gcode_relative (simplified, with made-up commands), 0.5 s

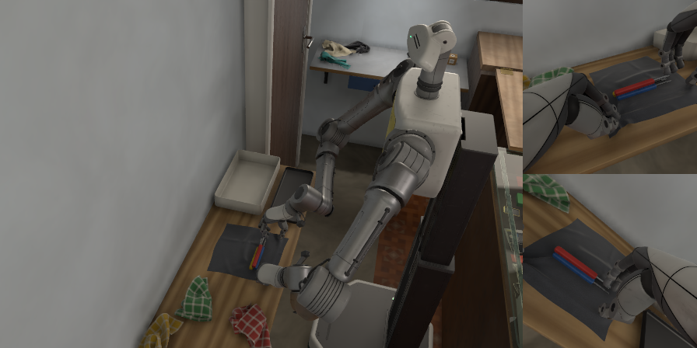R 454 98 54, 0 0 -100, 100 8 0, 31, tips 15 27 134, 25 75 136, 6 75 135, -12 75 131. L 419 262 29, 5 -42 -91, -100 -1 -5, 0, tips 18 -46 133, 26 -56 136, 6 -54 135, -11 -55 131. Base. Camera 178 1222 1371, 21 -72 -66, -96 -29 1

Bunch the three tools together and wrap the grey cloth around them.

T1 G91 G1 X-18.1 Y-18.2 Z-10.7 A0.1 B-0.6 C-3.4 S31.3
